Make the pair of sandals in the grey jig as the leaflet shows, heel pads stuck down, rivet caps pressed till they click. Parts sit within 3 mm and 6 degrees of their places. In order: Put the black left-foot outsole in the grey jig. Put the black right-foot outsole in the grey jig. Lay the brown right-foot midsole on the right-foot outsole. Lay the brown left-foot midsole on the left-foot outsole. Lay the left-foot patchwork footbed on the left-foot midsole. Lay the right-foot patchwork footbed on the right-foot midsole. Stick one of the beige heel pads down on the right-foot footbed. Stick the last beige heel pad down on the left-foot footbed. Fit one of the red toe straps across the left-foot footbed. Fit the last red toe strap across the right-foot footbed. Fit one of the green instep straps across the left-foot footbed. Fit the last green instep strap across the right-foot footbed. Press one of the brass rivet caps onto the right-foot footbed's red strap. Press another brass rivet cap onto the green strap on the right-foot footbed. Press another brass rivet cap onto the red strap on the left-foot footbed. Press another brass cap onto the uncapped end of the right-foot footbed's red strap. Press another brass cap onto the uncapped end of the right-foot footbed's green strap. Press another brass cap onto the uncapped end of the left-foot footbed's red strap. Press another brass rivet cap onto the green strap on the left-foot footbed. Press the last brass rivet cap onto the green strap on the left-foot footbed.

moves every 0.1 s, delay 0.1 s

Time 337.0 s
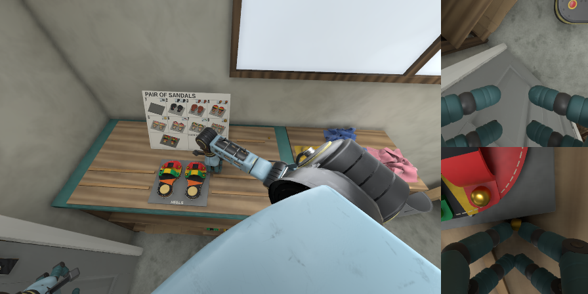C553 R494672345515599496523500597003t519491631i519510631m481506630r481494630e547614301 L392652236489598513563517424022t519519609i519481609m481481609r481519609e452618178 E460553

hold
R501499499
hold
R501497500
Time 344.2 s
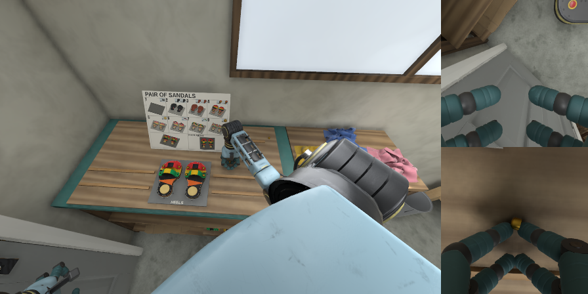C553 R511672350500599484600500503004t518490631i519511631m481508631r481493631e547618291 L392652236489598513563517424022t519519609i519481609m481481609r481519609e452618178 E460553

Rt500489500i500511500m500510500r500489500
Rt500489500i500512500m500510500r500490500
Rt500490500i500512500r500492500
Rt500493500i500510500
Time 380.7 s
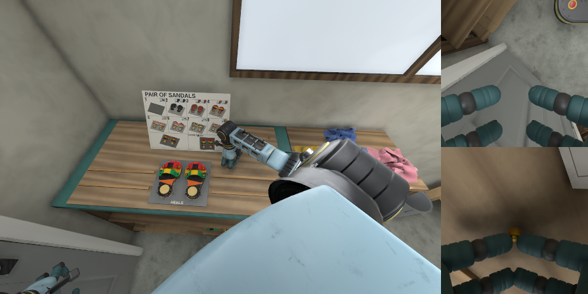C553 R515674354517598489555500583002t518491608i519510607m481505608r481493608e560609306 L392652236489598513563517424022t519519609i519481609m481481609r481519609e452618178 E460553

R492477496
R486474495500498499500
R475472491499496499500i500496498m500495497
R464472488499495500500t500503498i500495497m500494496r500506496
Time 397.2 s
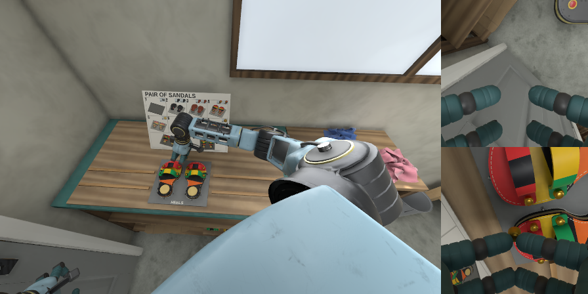C553 R453654350480598505474500404002t519491609i519509608m481506609r481495609e539598323 L392652236489598513563517424022t519519609i519481609m481481609r481519609e452618178 E460553

R436501470501475501500t500507495
R437504471501475501500
R445514475501478501500
R457523479500482500500
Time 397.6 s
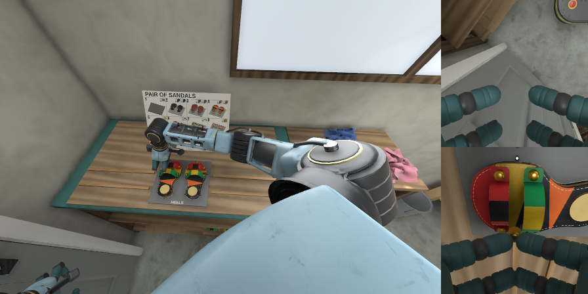C553 R432655341480598499501500400002t519491609i519509608m481505608r481495608e520596320 L392652236489598513563517424022t519519609i519481609m481481609r481519609e453618178 E460553

R473526486
R487523492501494501500
R496516497501498501500
hold
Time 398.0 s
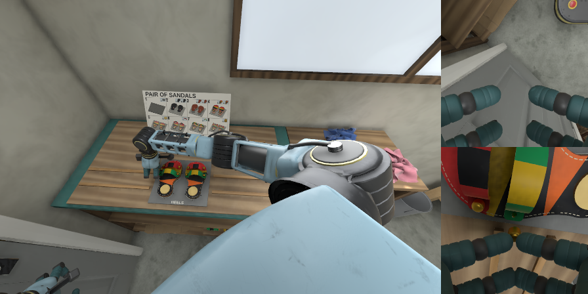C553 R423663337480598497514500401002t519491609i519509608m481505608r481495608e505593314 L393652236489598513563517424022t519519609i519481609m481481609r481519609e453618178 E460553

Rt500506496i500491494m500492494r500508494
R502501500t500503497i500494496m500495496r500505496
Rt500503498i500496497m500496497r500504497
hold
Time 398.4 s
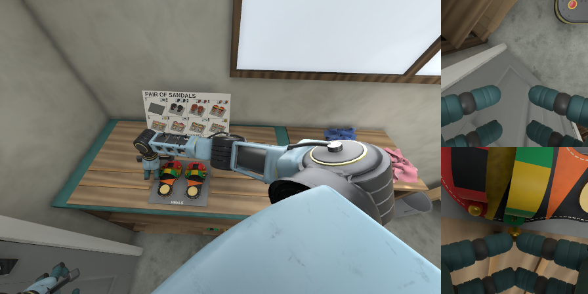C553 R423664336480598497514500401002t519491609i519509609m481506609r481495609e505593313 L393652236489598513563517424022t519519609i519481609m481481609r481519609e453618178 E460553

hold
hold
R502499500
R503499501
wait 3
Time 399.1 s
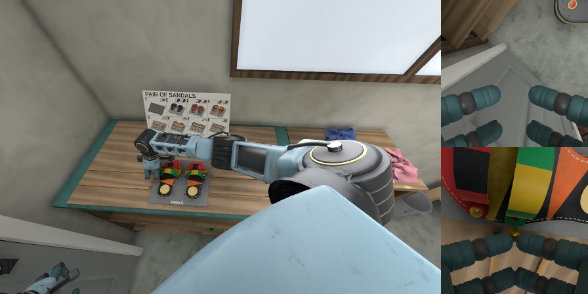C553 R423664337480598497514500401002t519491609i519509609m481506609r481494609e505593313 L393652236489598513563517424022t519519609i519481609m481481609r481519609e453618178 E460553

R502504499
R502508498
R502510498
R502508499
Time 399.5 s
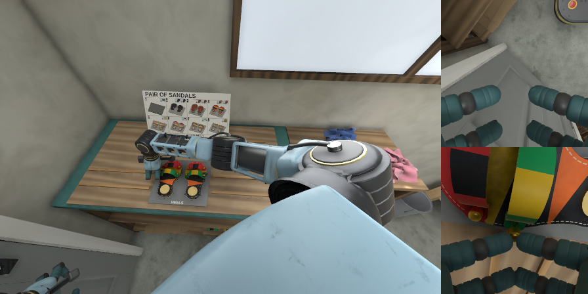C553 R424666337480598497514500401002t519491609i519509609m481506609r481494609e505593313 L393652236489598513563517424022t519519609i519481609m481481609r481519609e453618178 E460553

R502507500
R502506500
R501504499
hold
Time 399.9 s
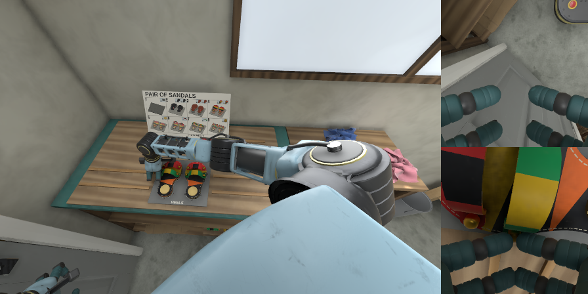C553 R424669337480598497514500401002t519491609i519509609m481506609r481494609e504593312 L393652236489598513563517424022t519519609i519481609m481481609r481519609e453618178 E460553

hold
hold
R501501500i500494495m500495496r500505496
R501504500t500506496i500491493m500491493r500509493
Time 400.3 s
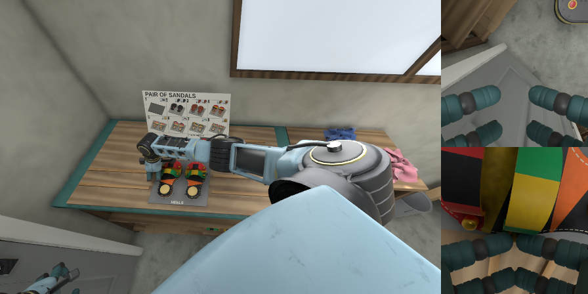C553 R424669337480598497514500401002t519491609i519509608m481506609r481494609e504593312 L392652236489598513563517424022t519519609i519481609m481481609r481519609e453618178 E460553

R501506499t500506495i500490492m500490492r500510492
R502509499t500508494i500488490m500488490r500512490
R502510499t500509492i500486488m500487488r500513488
R502511499t500511492i500484487m500485486r500515486
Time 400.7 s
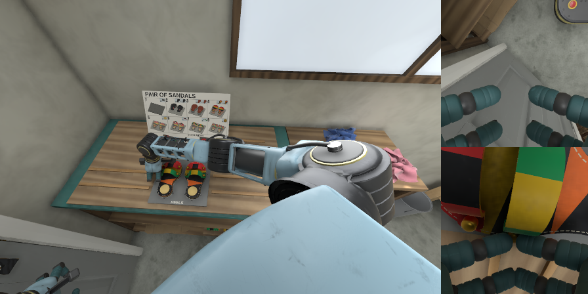C553 R423670337480598497514500401002t519491607i519509607m481505608r481495608e502593311 L392652236489598513563517424022t519519609i519481609m481481609r481519609e452618178 E460553

Rt500512491i500483485m500484484r500516484
Rt500513490i500481484m500482482r500518482
R502506499t500514489i500481483m500482481r500518481
R502503499
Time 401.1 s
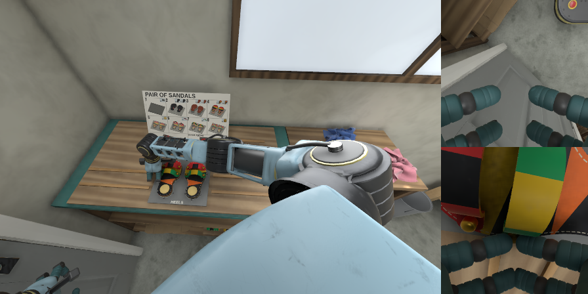C553 R423670337480598498514501401002t519491607i519509607m481505608r481495608e501592311 L392652236489598513563518424022t519519609i519481609m481481609r481519609e452618179 E460553

R502500499
R502497499
R502496499
R502496499
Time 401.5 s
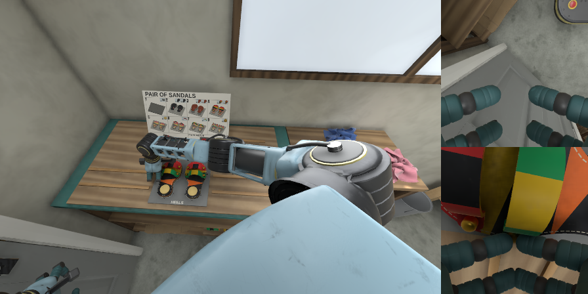C553 R424669336480598497514500401002t519491608i519509608m481505608r481495608e503593311 L392652236489598513563517424022t519519609i519481609m481481609r481519609e453618178 E460553

R501496499t500513489i500482483m500483483r500517483
Rt500510492i500485487m500486487r500514487
Rt500508494i500488491m500490491r500510491
R501498500t500506495i500490493m500491493r500509493
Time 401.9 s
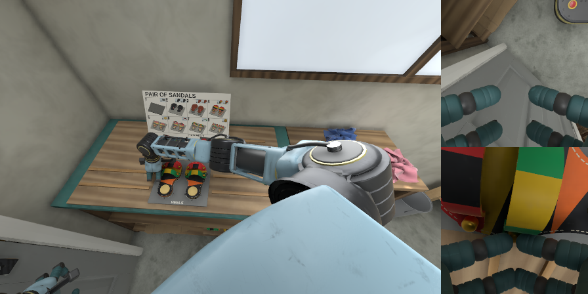C553 R424669337479598497514500401002t519491608i519509608m481505608r481495608e504593312 L393652236489598513563517424022t519519609i519481609m481481609r481519609e453618178 E460553

hold
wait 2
R501501499t500508495i500488491m500489491r500511491
R501504499
Rt500507496i500490493m500491493r500509493
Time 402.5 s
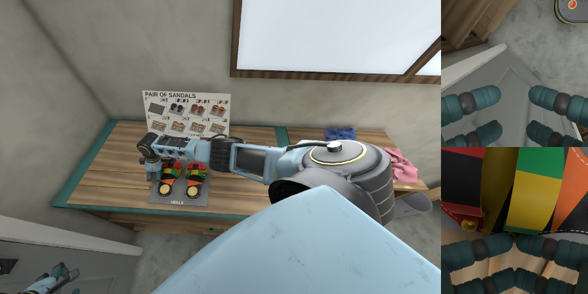C553 R424669337479598497514500401002t519491609i519509608m481505608r481495608e504593311 L393652236489598513563517424022t519519609i519481609m481481609r481519609e453618178 E460553

R502502499t500507494i500489491m500490492r500510492
Rt500509493i500487489m500488490r500512490
Rt500510491i500485487m500486487r500514487
Rt500511490i500483485m500484485r500516485
Rt500513489i500482483m500483483r500517483
Rt500510491i500485487m500486487r500514487
R502501500t500504497i500494496m500495496r500505496
R502500500t500499500i500501500m500501500r500499500
Rt500497500i500504500m500503500r500497500
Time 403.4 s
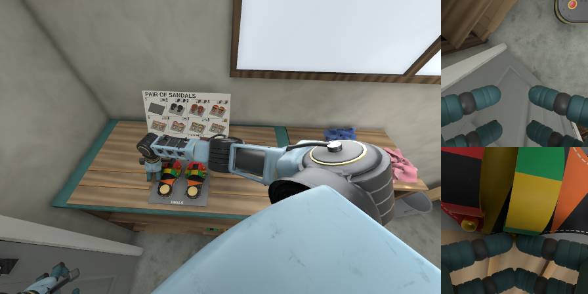C553 R423669337480598497514500401002t519491608i519509608m481506608r481494608e503593311 L392652236489598513563517424022t519519609i519481609m481481609r481519609e453618178 E460553

R502499500t500494500i500506500m500505500r500495500
R502495499t500491501i500509501m500511500r500488500
R503489499m500511501
R505479499500503500500
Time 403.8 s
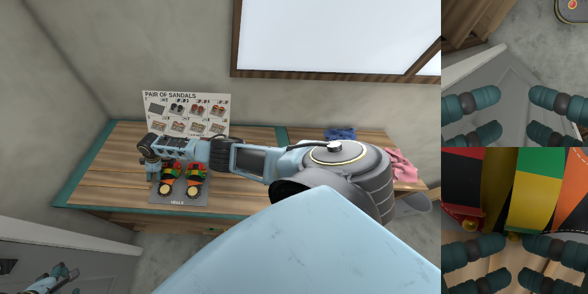C553 R424668337480598497514500401018t519483609i519517609m481515609r481485609e504593312 L393652236489598513563517424022t519519609i519481609m481481609r481519609e453618178 E460553

R510471499499507500500
R523466500499518499500
R536465500498528498500
R547469500497537497500
